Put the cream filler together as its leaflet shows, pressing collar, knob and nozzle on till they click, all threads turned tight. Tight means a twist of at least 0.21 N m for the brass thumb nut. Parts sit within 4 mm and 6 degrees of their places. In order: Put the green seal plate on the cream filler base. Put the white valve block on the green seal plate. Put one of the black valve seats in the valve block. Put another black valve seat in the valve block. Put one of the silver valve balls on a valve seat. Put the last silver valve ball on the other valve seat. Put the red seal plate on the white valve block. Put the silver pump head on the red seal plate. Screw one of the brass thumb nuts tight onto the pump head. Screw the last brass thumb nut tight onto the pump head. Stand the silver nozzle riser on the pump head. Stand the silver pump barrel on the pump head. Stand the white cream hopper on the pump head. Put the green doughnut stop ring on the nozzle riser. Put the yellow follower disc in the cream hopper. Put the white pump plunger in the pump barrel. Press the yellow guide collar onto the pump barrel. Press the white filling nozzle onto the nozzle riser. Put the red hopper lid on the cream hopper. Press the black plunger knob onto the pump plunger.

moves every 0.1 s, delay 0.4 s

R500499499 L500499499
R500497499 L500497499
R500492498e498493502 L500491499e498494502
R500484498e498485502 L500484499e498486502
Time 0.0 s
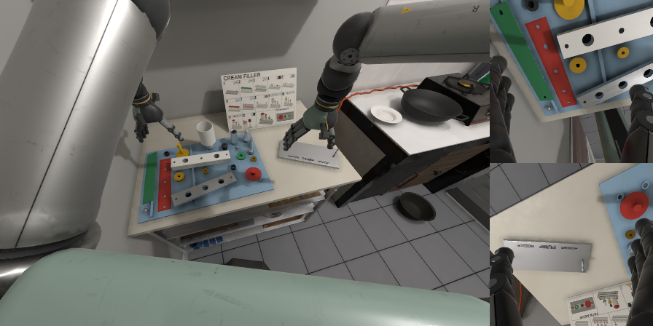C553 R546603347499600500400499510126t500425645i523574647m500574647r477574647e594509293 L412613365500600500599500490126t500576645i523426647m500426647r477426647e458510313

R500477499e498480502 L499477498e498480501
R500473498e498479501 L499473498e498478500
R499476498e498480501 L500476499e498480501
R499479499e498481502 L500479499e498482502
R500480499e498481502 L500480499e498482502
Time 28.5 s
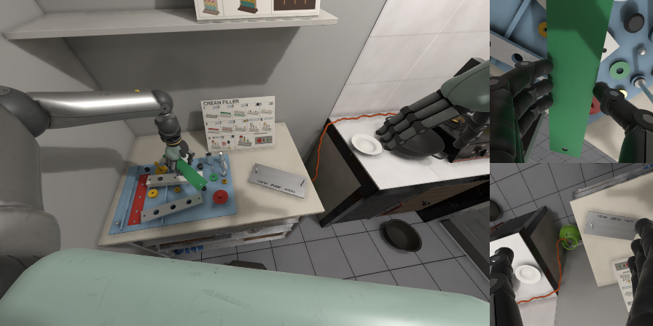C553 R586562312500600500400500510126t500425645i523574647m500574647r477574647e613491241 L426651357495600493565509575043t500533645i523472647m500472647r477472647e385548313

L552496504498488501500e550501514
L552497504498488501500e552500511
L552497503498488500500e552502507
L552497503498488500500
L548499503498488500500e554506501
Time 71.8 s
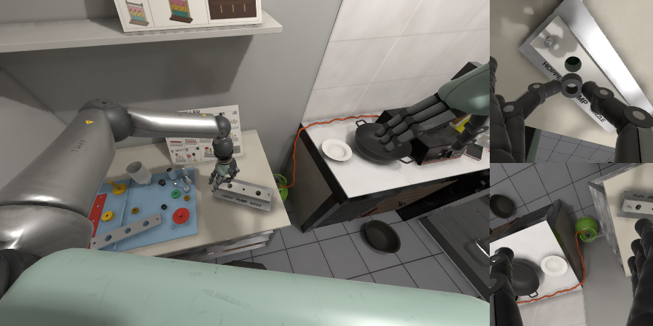C553 R586564312499600500400499510126t500425645i523574647m500574647r477574647e613492241 L472669352500600500587500549021t500520644i523418643m500482646r477415643e412563325

L499511499
L499505498
hold
hold
hold
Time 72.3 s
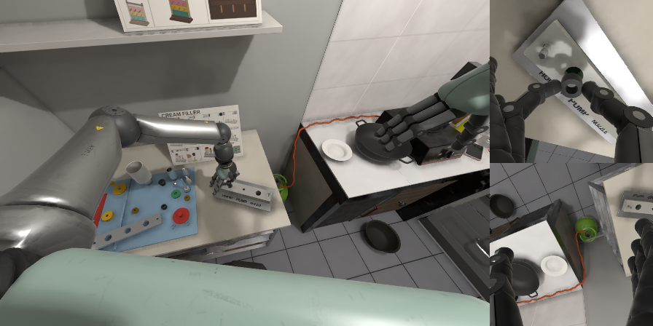C553 R586564312499600500400499510126t500425645i523574647m500574647r477574647e613492241 L472678352500600500587500549021t500520644i523418643m500482646r477415643e414568324

hold
hold
L500499499
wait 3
L499500499
L499502499
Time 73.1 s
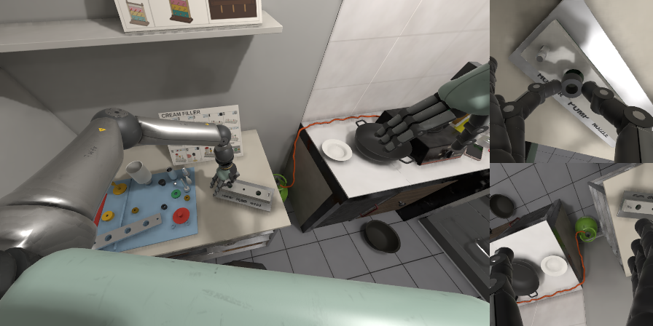C553 R586564312499600500400499510126t500425645i523574647m500574647r477574647e613492241 L472679352500600500587500549021t500520644i523418643m500482646r477415643e415569324

L500503499
L500502499
L500502499
L500504499
L500505499
L499505499
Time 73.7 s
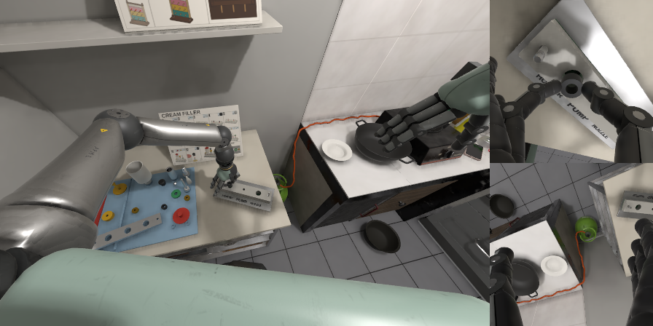C553 R586564312499600500400499510126t500425645i523574647m500574647r477574647e613492241 L473680352500600500587500549021t500520644i523418643m500482646r477415643e415570324

L499503499
hold
hold
Lt500495499i500501500m500507498
Lt500498499m500503499r500498499
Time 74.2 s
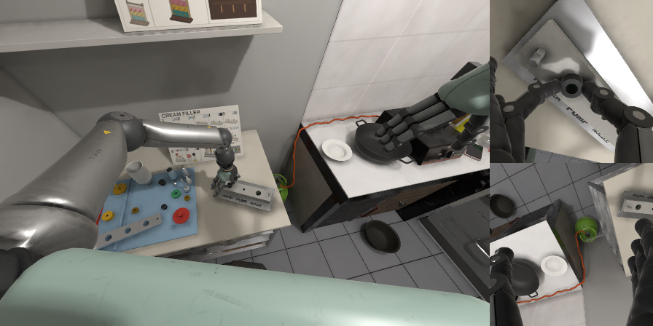C553 R586564312499600500400499510126t500425645i523574647m500574647r477574647e613492241 L473683352500600500587500549021t500520644i523418643m500482646r477415643e416571324

Lt500501500i500499500m500499500r500499500
Li500499500
Lt500501500
Lt500501500m500499500r500501500
Lt500503500i500498499m500497500r500499499
Lt500505500i500494496m500495500r500495497
Li500490493m500495500r500489493
Li500489493r500488491
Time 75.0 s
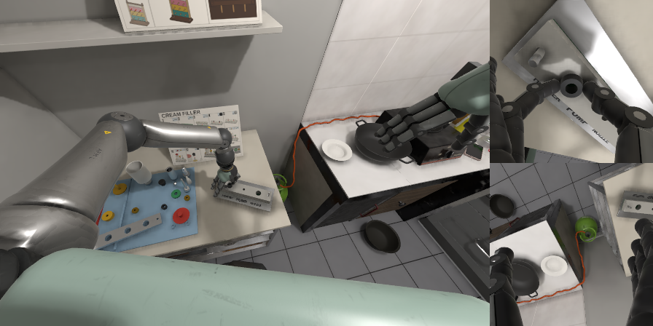C553 R586564312499600500400499510126t500425645i523574647m500574647r477574647e613492241 L473683352500600500587500549024t500522645i523417643m500481646r477415643e416571324

Li500487491r500489491
Li500490492
Lr500493494
Li500496496
Lr500494495
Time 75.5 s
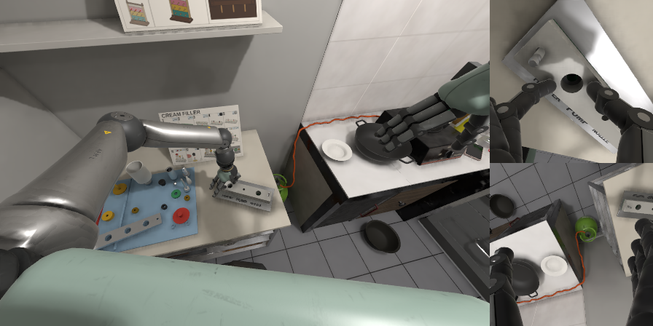C553 R586564312499600500400499510126t500425645i523574647m500574647r477574647e613492241 L473683352500600500587500549034t500526645i523408638m500475646r477406636e416571324

Lr500496496
Lr500496496
Lr500498498
hold
hold
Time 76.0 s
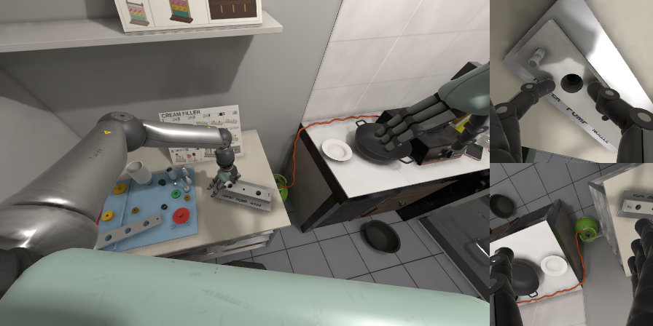C553 R586564312499600500400499510126t500425645i523574647m500574647r477574647e613492241 L473683352500600500587500549035t500527645i523401632m500475646r477401632e416571324

L498493499
L496484498
L487480495500501500500
L475481491500502500500t500502500m500499500
L463488488500503500500t500503500m500497500
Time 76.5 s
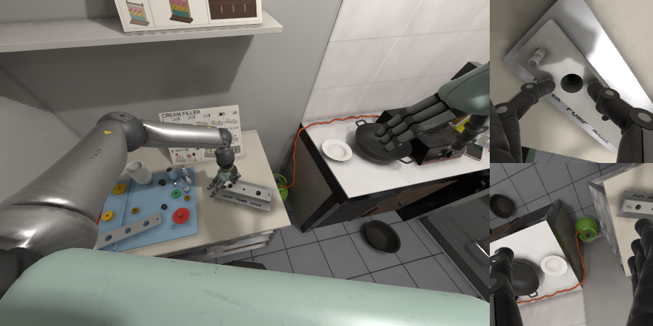C553 R586564312499600500400499510126t500425645i523574647m500574647r477574647e613492241 L473683352500600500587500549035t500527645i523401632m500475646r477397629e416571324

L455496486500504500500
L453501485499504500500
L451502484499504500500
L451502483500505500500
L452502484500505500500e465493478
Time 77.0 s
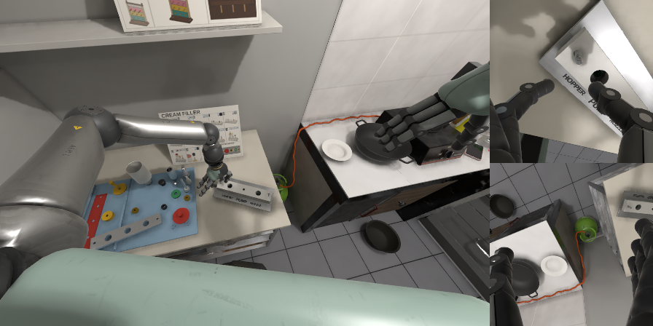C553 R586564312499600500400499510126t500425645i523574647m500574647r477574647e613492241 L463675349500600501588500547037t500528645i523401632m500474646r477397629e404566322

L450501484500504500500e465492475
L450501484500504500500e465493472
L451502483500505500500
L451502484500505500500
L451501484500504500500
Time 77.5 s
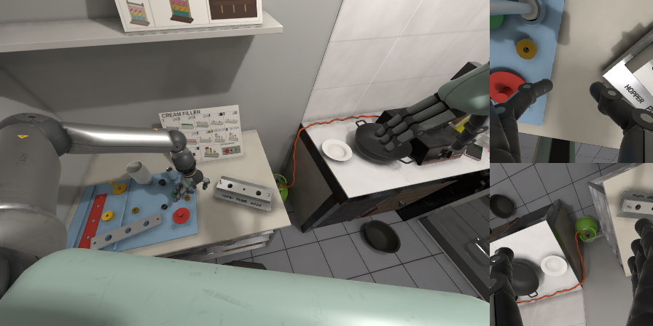C553 R586564312499600500400499510126t500425645i523574647m500574647r477574647e613492242 L434676340500600500592500538040t500530645i523401632m500472646r477397629e383563311

L452501484500504500500
L458502485500504500500
L464503487500503500500
L477507492500502500500
L488511496
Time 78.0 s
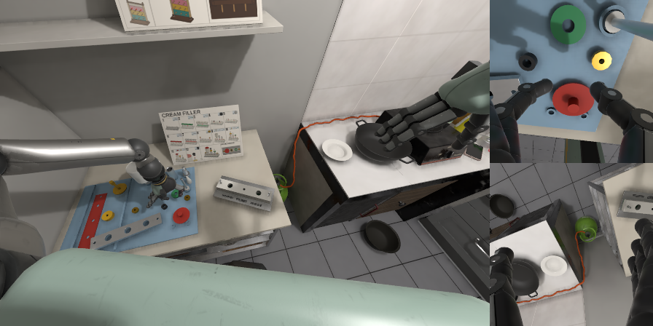C553 R587564312499600500400499510126t500425645i523574647m500574647r477574647e613492242 L407677332500600500595500530041t500530645i523401632m500472646r477397629e365560293

L496509498
hold
hold
hold
hold
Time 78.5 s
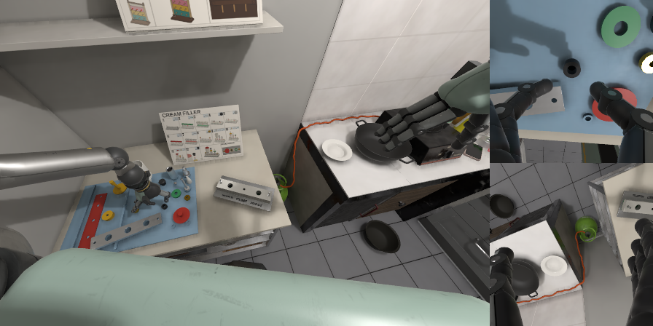C553 R587564312500600500400499510126t500425645i523574647m500574647r477574647e613492242 L393681327500600500597500526041t500530645i523401632m500472646r477397629e358560282

hold
L501499500
hold
L501499499
hold
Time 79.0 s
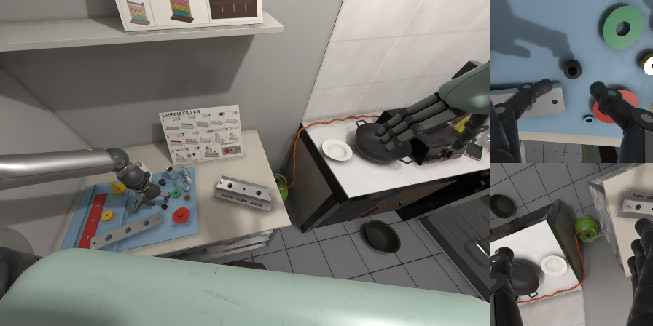C553 R587564312500600500400499510126t500425645i523574647m500574647r477574647e613492242 L393681327500600500597500526041t500530645i523401632m500472647r477397629e358560282

hold
L501506499500501500500
L501514500
L500517500
L500517500
L500515499
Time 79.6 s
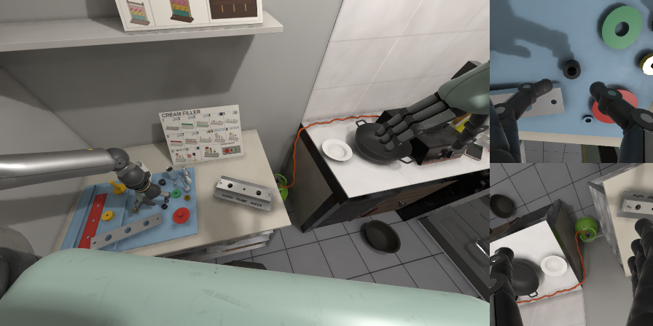C553 R587564312500600500400499510126t500425645i523574647m500574647r477574647e613492242 L393681327500600500597500526041t500530645i523401632m500472646r477397629e358560282

L500511498
L500505498
hold
hold
Lt500499500m500502500
